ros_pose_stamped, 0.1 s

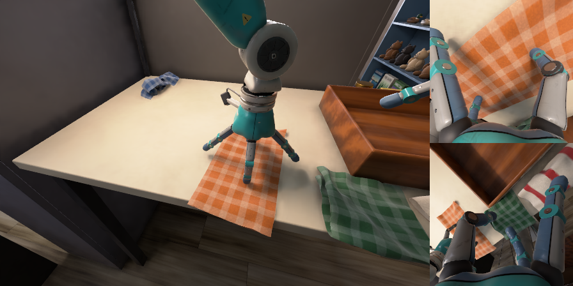R 401 -237 171, 28 0 -96, -96 2 -28, 26, tips 0 -20 123, 90 0 114, 0 20 123, -96 0 109. L 439 15 12, 0 -2 -100, 100 5 0, 113, tips 0 64 123, 96 0 109, 0 -62 123, -96 0 108. Base. Head 14 40. Camera 158 21 280, 74 19 -65, 25 -97 0
right_pose: {position: {x: 0.4010, y: -0.2368, z: 0.1712}, orientation: {x: -0.695, y: 0.706, z: -0.097, w: 0.100}}
right_gripper: {position: 0.0262}
right_thumb: {thumb_x: 0.0000, thumb_y: -0.0197, thumb_z: 0.1229}
right_index: {index_x: 0.0899, index_y: 0.0000, index_z: 0.1139}
right_middle: {middle_x: 0.0000, middle_y: 0.0200, middle_z: 0.1230}
right_ring: {ring_x: -0.0959, ring_y: 0.0000, ring_z: 0.1089}
left_pose: {position: {x: 0.4390, y: 0.0149, z: 0.0121}, orientation: {x: 0.688, y: 0.726, z: -0.006, w: 0.004}}
left_gripper: {position: 0.1126}
left_thumb: {thumb_x: 0.0000, thumb_y: 0.0637, thumb_z: 0.1233}
left_index: {index_x: 0.0961, index_y: 0.0000, index_z: 0.1087}
left_middle: {middle_x: 0.0000, middle_y: -0.0624, middle_z: 0.1232}
left_ring: {ring_x: -0.0960, ring_y: 0.0000, ring_z: 0.1085}
base: {forward: 0.0000, left: 0.0000, turn_left: 0.000}
head: {pan: 0.248, tilt: 0.701}

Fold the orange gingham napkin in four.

right_pose: {position: {x: 0.4011, y: -0.2370, z: 0.1711}, orientation: {x: -0.695, y: 0.706, z: -0.097, w: 0.100}}
right_gripper: {position: 0.0261}
right_thumb: {thumb_x: 0.0000, thumb_y: -0.0195, thumb_z: 0.1229}
right_index: {index_x: 0.0933, index_y: 0.0000, index_z: 0.1107}
right_middle: {middle_x: 0.0000, middle_y: 0.0201, middle_z: 0.1230}
right_ring: {ring_x: -0.0956, ring_y: 0.0000, ring_z: 0.1092}
left_pose: {position: {x: 0.4361, y: 0.0136, z: 0.0107}, orientation: {x: 0.686, y: 0.728, z: -0.006, w: 0.004}}
left_gripper: {position: 0.1107}
left_thumb: {thumb_x: 0.0000, thumb_y: 0.0607, thumb_z: 0.1233}
left_index: {index_x: 0.0958, index_y: 0.0000, index_z: 0.1087}
left_middle: {middle_x: 0.0000, middle_y: -0.0631, middle_z: 0.1231}
left_ring: {ring_x: -0.0956, ring_y: 0.0000, ring_z: 0.1089}
head: {pan: 0.248, tilt: 0.699}
